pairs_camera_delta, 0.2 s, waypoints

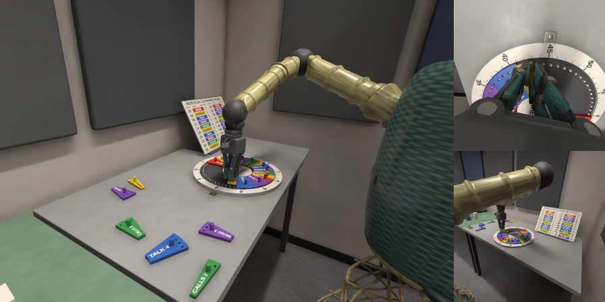R 17 85 843, -4 94 33, -76 -24 61, 11. Camera 417, 5 -94 -33

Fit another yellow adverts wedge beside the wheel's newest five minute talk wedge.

position x=+0 y=+1 z=+0 rotation rx=+0.1 ry=+0.3 rz=+0.2 grip=-11
